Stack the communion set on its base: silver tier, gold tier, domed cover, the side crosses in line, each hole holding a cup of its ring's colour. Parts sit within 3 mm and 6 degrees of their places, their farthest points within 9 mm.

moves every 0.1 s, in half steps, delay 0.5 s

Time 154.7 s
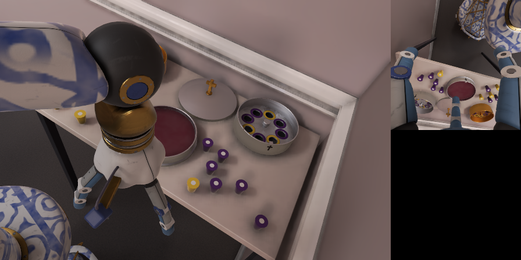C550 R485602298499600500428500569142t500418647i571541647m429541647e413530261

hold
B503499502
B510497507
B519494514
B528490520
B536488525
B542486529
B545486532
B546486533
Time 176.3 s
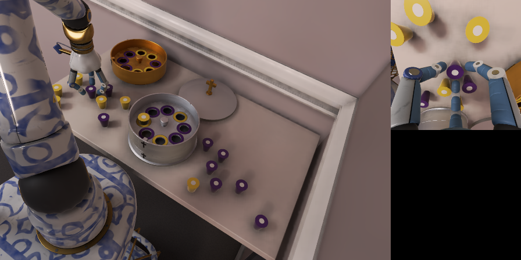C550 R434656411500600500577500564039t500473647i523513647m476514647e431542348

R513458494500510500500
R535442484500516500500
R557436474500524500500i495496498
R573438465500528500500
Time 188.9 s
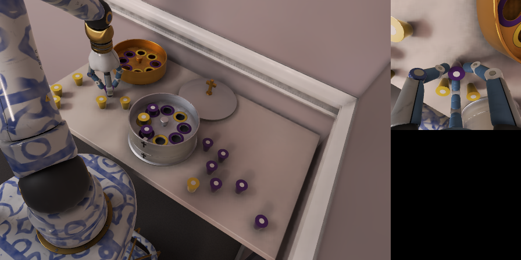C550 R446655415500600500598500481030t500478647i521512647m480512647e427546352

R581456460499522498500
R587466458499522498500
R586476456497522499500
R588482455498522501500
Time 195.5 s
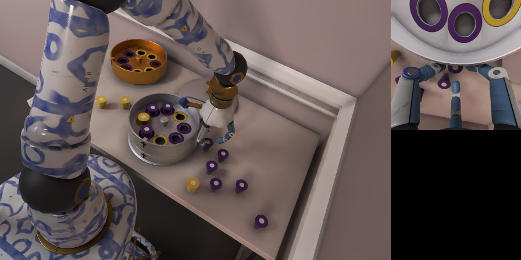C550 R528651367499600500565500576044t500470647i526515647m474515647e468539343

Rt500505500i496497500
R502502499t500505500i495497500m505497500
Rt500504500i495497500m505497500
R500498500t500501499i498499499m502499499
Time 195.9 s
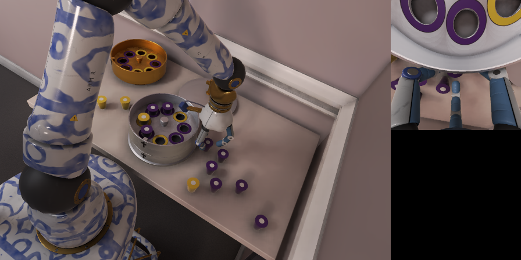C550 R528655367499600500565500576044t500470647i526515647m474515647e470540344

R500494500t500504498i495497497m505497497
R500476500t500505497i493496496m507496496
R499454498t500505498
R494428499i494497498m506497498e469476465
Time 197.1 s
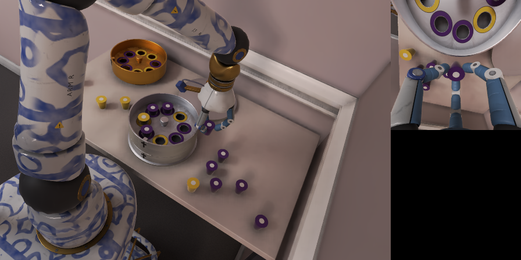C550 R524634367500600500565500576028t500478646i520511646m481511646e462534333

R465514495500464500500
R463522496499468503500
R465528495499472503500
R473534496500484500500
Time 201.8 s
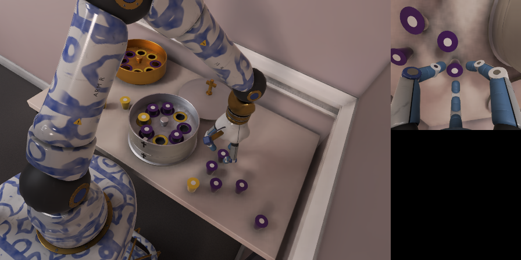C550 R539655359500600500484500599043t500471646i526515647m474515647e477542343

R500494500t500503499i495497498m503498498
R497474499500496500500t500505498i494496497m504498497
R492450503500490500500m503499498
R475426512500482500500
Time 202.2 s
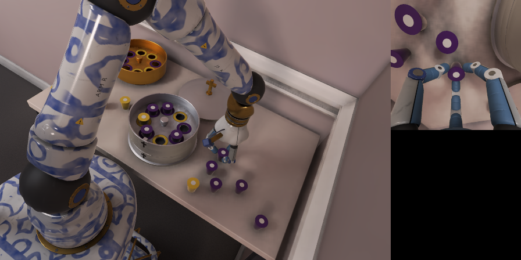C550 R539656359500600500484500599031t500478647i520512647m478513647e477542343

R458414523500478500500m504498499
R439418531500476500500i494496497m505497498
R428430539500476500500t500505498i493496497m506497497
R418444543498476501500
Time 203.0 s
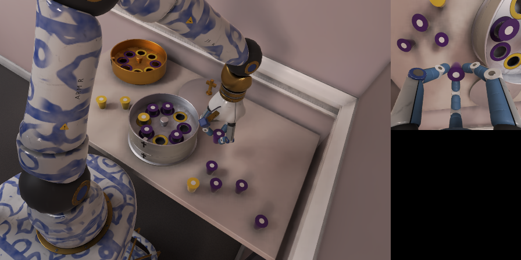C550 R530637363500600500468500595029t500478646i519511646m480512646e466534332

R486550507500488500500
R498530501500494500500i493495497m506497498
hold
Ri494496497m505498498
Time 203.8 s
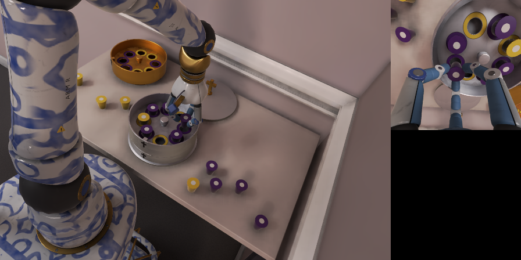C550 R509640374500600499444501583028t500478646i519511647m480511646e460532328

R499514496497500499500
R499516496496500498500
R499516498496500498500
R500514500t500503499i497497499
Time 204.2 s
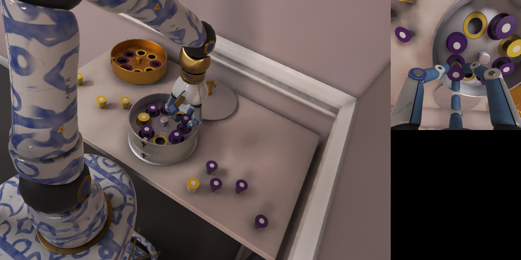C550 R509640374500600500444500583029t500478647i519511646m480512646e460532328

R500510500t500501500i499499500m501499500e495504513
R500506500499500498500t500499500i501500500m499500500e495504511
Rt500499500i501501500m499501500
Rt500498500i501501500m498501500
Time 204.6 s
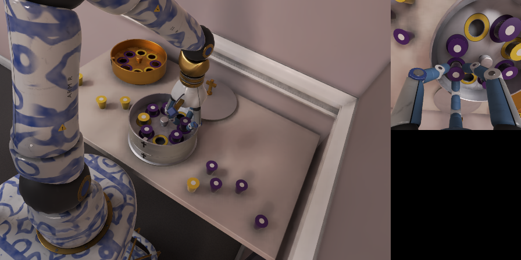C550 R509643373501600498444502583029t500478647i519511646m479512646e460533330

R500500500t500498500i502501500m498502500
Rt500497500i502501500m498501500
Rt500497500i502501500m499501500
hold
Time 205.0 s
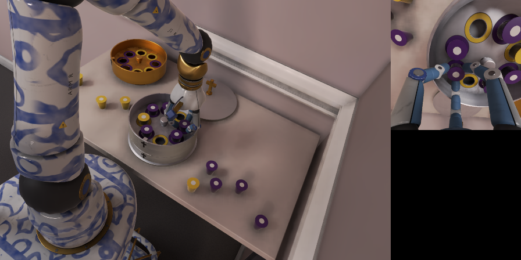C550 R509645373501600497444504583030t500477647i520511647m479512647e460533332

hold
hold
hold
hold
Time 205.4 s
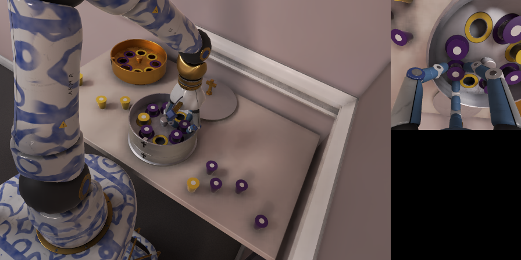C550 R509645373502600497444504583036t500474647i522513647m477513647e460533332

R501476497i501500500
R502454489
R508448458501500502500
R514458431t500498500i502501500m498501500
R518476408501498502500
R519496400
R520512397501500502500
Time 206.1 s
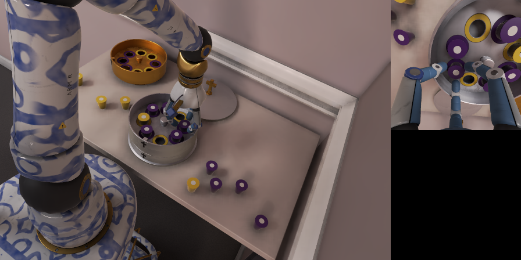C550 R509642373502600497445504583038t500473647i523513647m476514647e459533331

R519524400
R517542411500500500500
R515560425
R509562453500500500500
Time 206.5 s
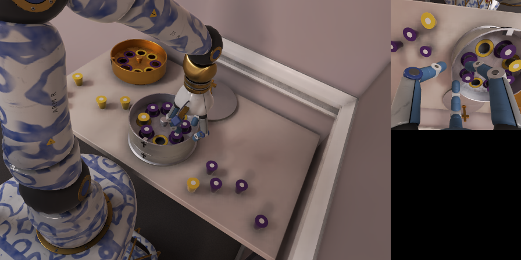C550 R512635357501600498444502583042t500471647i525514647m475514647e458530317

R505550479
R503528493
hold
R500500500
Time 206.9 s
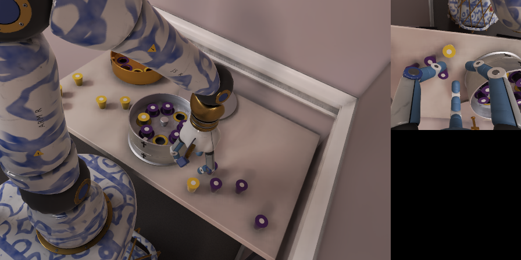C550 R516642337500600500444500583042t500471647i525514647m475515647e458529308

hold
R501502502
R500512500
R500522500
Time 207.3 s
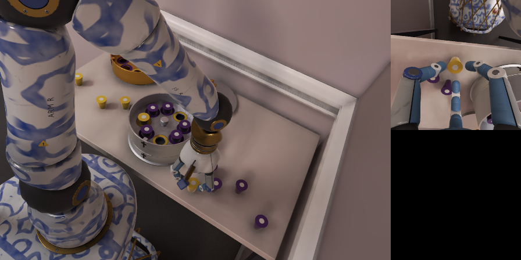C550 R516651333500600500444500583042t500471647i525514647m475515647e462530316

R498522501
R500518500t500504500i496498500m503499500
R499512498t500506500i494497500m505497500
R500506500t500506500
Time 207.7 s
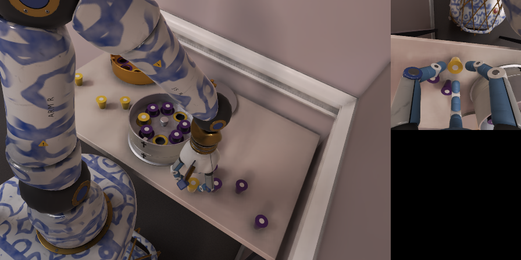C550 R517651333500600500444500583042t500471647i525514647m475515647e462530317

Rt500506500i495497500m505497500
Rm505497500
R500498500t500504498i495497497m504498498
R500494500i494496496m504498497
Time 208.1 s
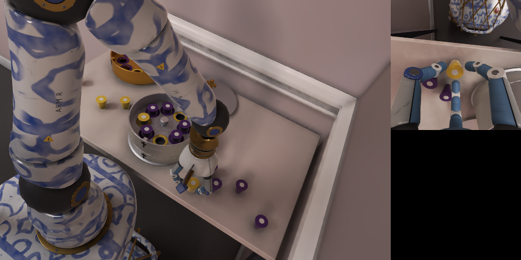C550 R516656333500600500444500583039t500473647i524513647m476514647e464531321

R498472501500498500500i495497497m503498498
R496446505500496500500i495497498m504498498
R488420515500496500500
R479404526500496500500t500504498i494496498m505498498
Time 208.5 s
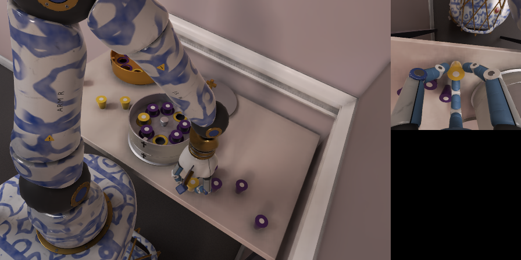C550 R516656333500600500444500583030t500478648i520512648m480512647e465531322

R461410543500496500500t500505498m505497498
R446428560501494502500i493495497m506497498
R434454578499494503500
R430480583499494503500
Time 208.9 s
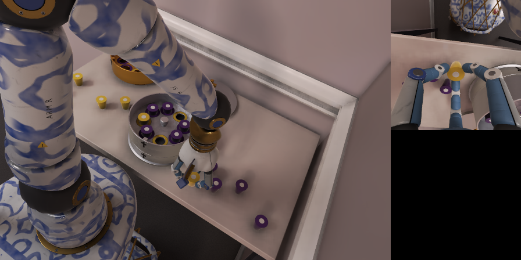C550 R516648334500600500443500582029t500478647i519511646m480511646e461530315

R431512580501494502500
R439538567
R460552544501496502500
R480550521
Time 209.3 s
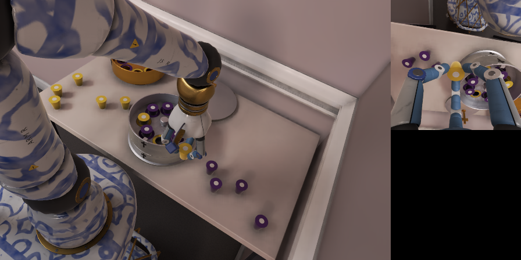C550 R507631344501600500440500580029t500478646i519511647m480511646e454529297

R494532506
hold
hold
hold
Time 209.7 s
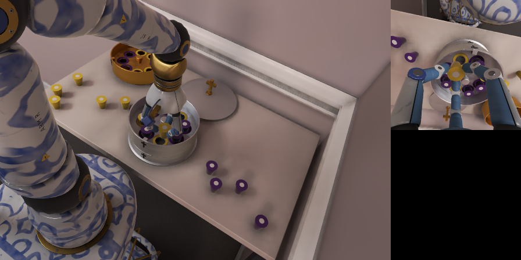C550 R494634359501600499437501578028t500478646i519511647m480511646e454529301

R500510500498500504500
R501520497494500506500
R502522499493500504500
R503518501495498503500t500504499i495496498m504498499
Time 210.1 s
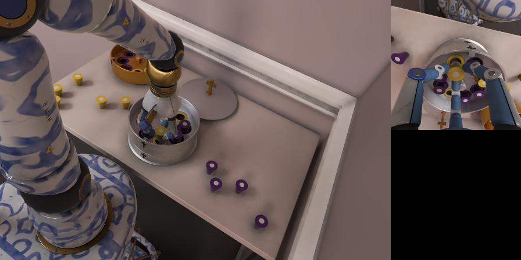C550 R493640361500600500436500577028t500478646i519511647m481511646e455529307

R501514502495500503500t500501499i498499499m501499499
R500508500497500502500t500499500i501500500m499500500
R500504500t500499500i501501500m499501500
R500502500t500498500i502501500m499501500
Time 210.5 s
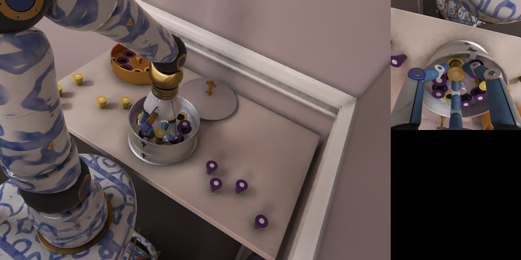C550 R493643360497600497436500577028t500478646i519511647m481511646e455529311

Rt500498500i502501500m498502500
Rt500498500m498501500
Rt500498500i502501500
hold
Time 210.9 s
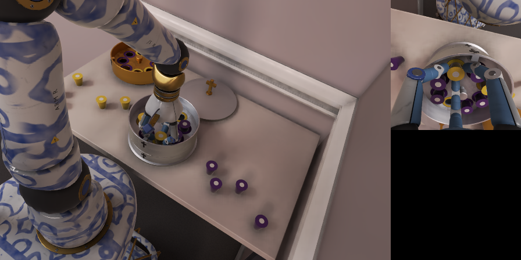C550 R493645360496600494436501577031t500477646i520512647m479511646e457530316

R500496500
R497476502
R491454511m499501500
R473446535502498499500
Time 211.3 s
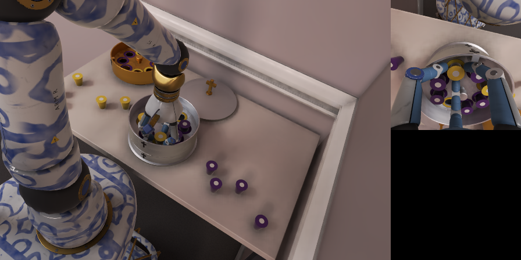C550 R493645361496600494436501577036t500474646i522513647m477513646e457530317

R455454562502496499500t500497500i502501500m497502500
R443468577502496499500
R439482585503496501500i502501500
R436494587504496499500
R434504588504496499500
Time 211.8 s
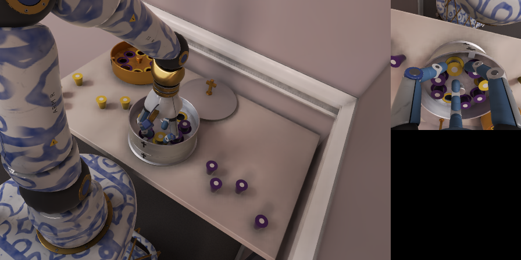C550 R492640361496600495436501577037t500473646i523513647m477513646e456529313

R436516587504496499500
R439528585504496499500e479516569
R447550572504496499500
R457570558506496498500
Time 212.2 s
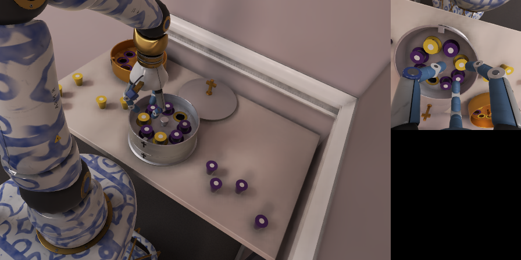C550 R481633377497600496434502575043t500470646i525514647m474515646e454529315

R476570536
R490556514
R498532501
hold
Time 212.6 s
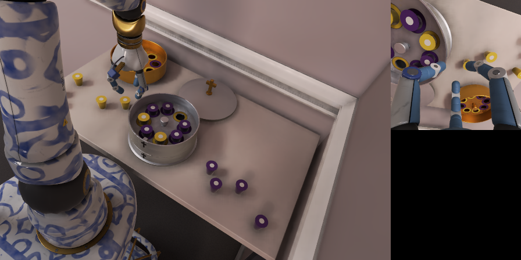C550 R468636395499600497432501573043t500470646i525515647m474515646e451532329

R502502499
hold
hold
hold
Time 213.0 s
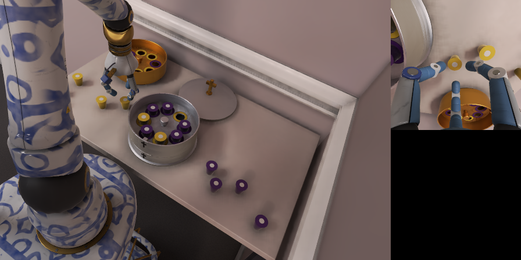C550 R461649403500600499430500572043t500470646i525515647m474515646e448536341

R500512500
R501524497
R502524499
R502518499t500503500i497498500m502499500
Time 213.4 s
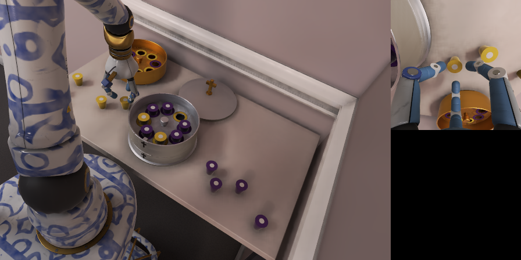C550 R461651403499600500430500572043t500470646i525515647m474515646e448537342

R500510500t500508500i495497500m507496500
R500504500t500505500m509495500
R500502500t500505500i495497500m504498500
R500500500t500504500i495497500m504498500
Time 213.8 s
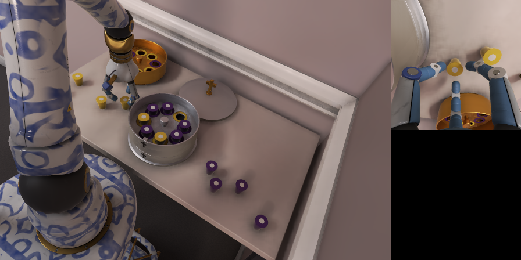C550 R461654403499600500430500572043t500470646i525515647m474515646e448537343

Rt500503499i495497498m503498498
R500494500500498500500t500505498i493496496m507496497
R500474500500494500500
R503448498500490500500
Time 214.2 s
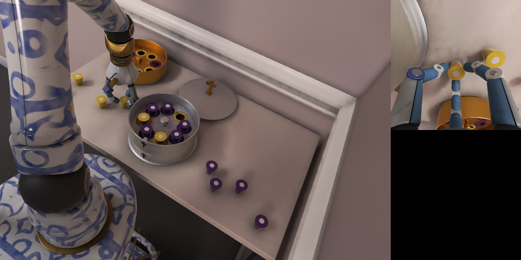C550 R461656403499600500430500572032t500476647i521512647m480511647e448538345

R513422494500484500500
R525406490500478500500
R544408483499476498500
R563426475499476498500
R583454469499476498500
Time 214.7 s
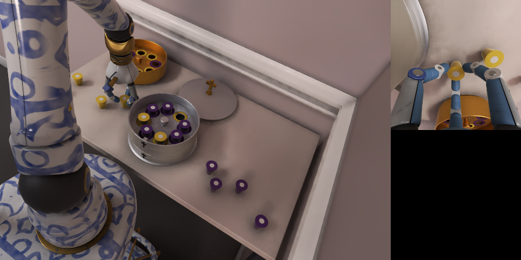C550 R461654403499600500429500570029t500478647i520511646m481511646e449537343

R594480461500474500500
R600500459499474498500
R600514459499476498500
R599528460499476498500
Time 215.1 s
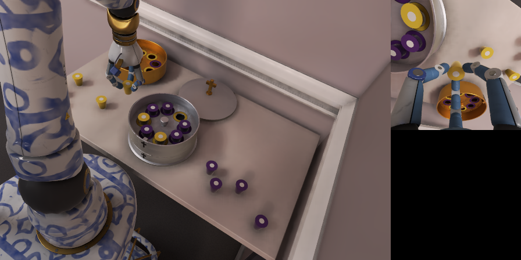C550 R467636401500600500419500559029t500478647i520511646m481510646e451533332

R591536463499476498500
R566540473499480498500
R536536485499486498500
R513522494
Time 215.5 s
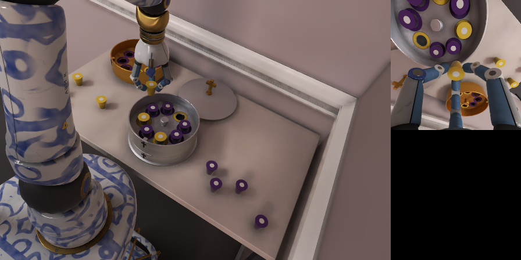C550 R486630393500600501410499543029t500478647i520511646m481510646e455531327

R503508498t500504498i496497498m505498498
Rt500503499i497498499m504499499
hold
R500502500t500503499i496498499
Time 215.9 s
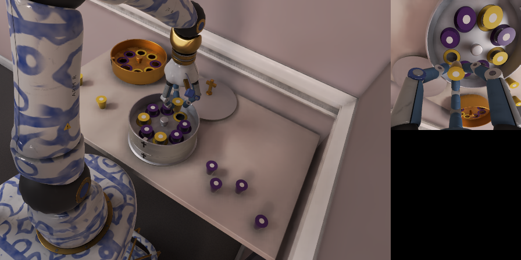C550 R504637386499600500404499527029t500478647i520511646m481510646e461533331

R502510499e497502509
R502518499e497504514
R500520500
R499518498t500502499i497498499m503498499
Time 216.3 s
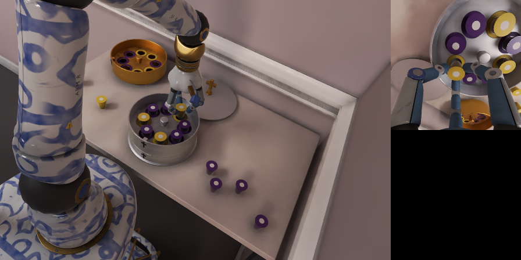C550 R506640385500600500403500525029t500478646i520512646m481511646e462534332

R500514500t500501500i499499500m501499500
R500508500t500499500i501500500m499500500
R500504500t500499500i501501500m499501500
Rt500498500i502501500m498501500
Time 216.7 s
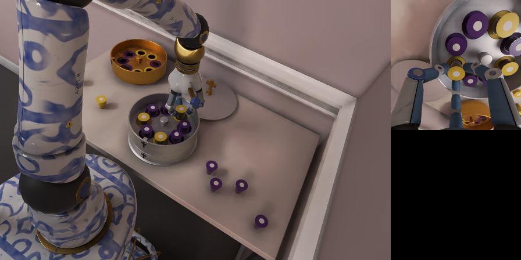C550 R506642385500600500403500525029t500478646i520512647m481511646e462534334

Rt500497500i502501500m498502500
Rm497502500
hold
R500500500t500499500
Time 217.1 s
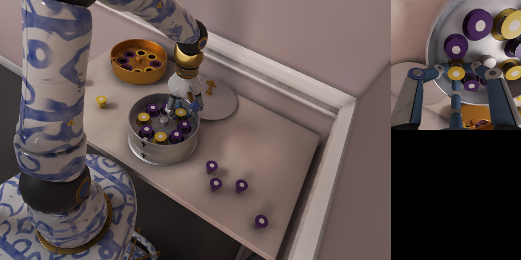C550 R506645385500600500403500525031t500477647i521512647m480511647e462535336

R500496500
R500476500
R497454502
R481450522500502500500
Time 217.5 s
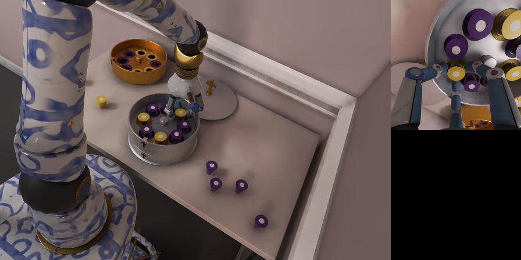C550 R506645385500600500403500525037t500474647i523513647m478513647e462535336

R463460549500506500500
R448480573500514500500
R440494586501520502500
R437504593501522502500
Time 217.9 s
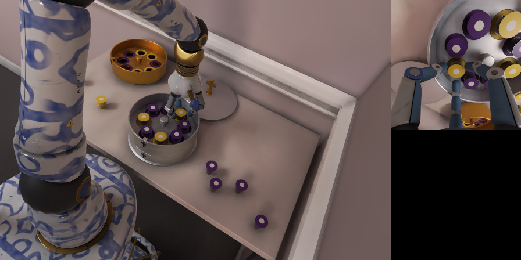C550 R506642385500600500403500525038t500473647i523513647m477514647e462534335

R439508592501522502500
R441510595501524502500
R444512596501524502500e477536566
R448512598502522499500
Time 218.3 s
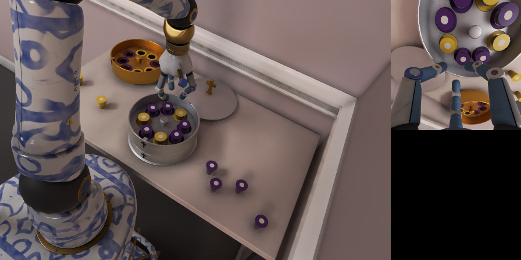C550 R498635396500600500405501532038t500473647i523513647m477514647e459534335

R451512598502522499500
R454512601503522501500
R454512601503522501500
R454514601503522501500
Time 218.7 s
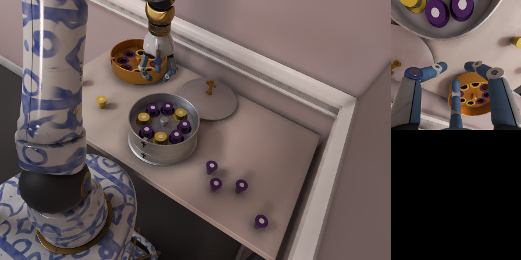C550 R485637417500600499412500548038t500473647i523513647m477514647e456540347

R458518596503522501500
R471526568503514501500
R484530537503506501500
R496518515
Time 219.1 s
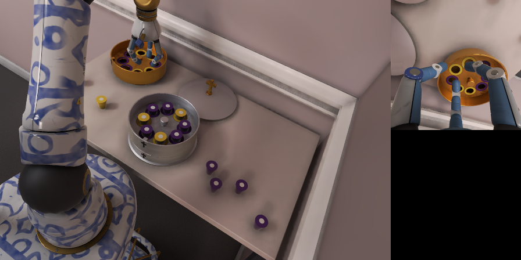C550 R474639438500600499421501562038t500473647i523513647m477514647e452550363

R501506504
hold
hold
hold
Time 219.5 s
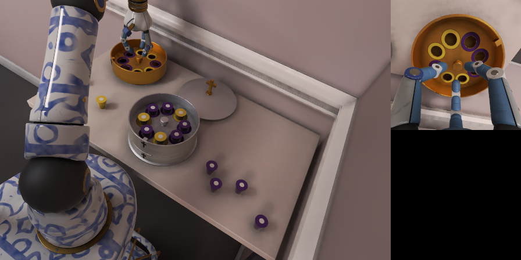C550 R466644455500600499430501571038t500473647i523513647m477514647e450566376

hold
R502514499
R501528497
R501530497
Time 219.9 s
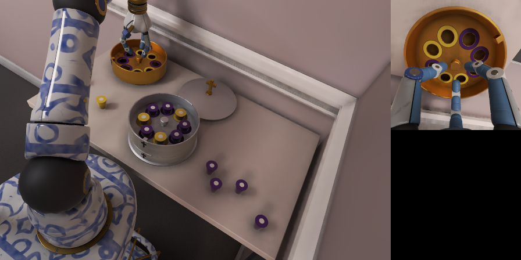C550 R466646456500600500430500571038t500473647i523513647m477514647e450569378

R501526497t500503500i497498500m503498500
R500520500t500509500i492495500m507495500
R500512500t500512500i489494500m511494500
R500506500t500503499i495498498m504497498
Rt500509496i487493493m513493494
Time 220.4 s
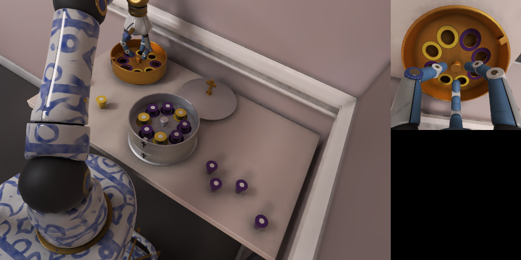C550 R466649456500600500430500571038t500473647i523513647m477514647e450569378

Rt500516491i479487486m520488487
Rt500518491i477487486m522487487
Rt500514493i482489489m517490490
hold
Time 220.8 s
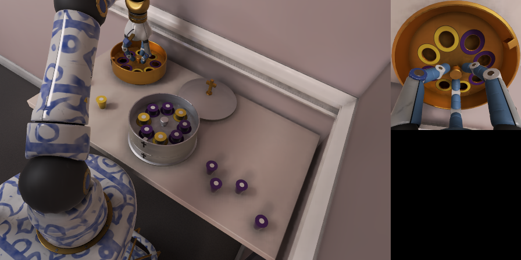C550 R466653456500600500430500571024t500481647i517510647m482510647e450570379

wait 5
R502482499
R501466497500496500500
R503444493500492500500t500515492i481488488m518490489
R504426485500488500500t500518491i478487486m521489487e497470481
R510422472500486500500t500520490i476485484m523487485
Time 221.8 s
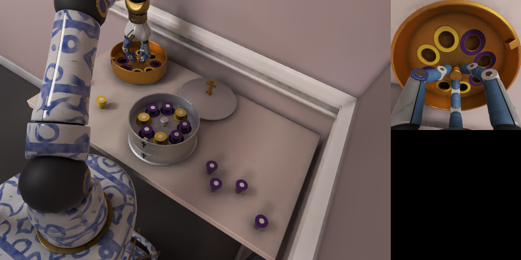C550 R466653456500600500430500571018t500483646i515508646m485508646e450570379

R515428458500484500500t500520489i475485483m524486484
R521438442500482500500i475484482m524486483
R524450431500482500500
R527462422497484499500
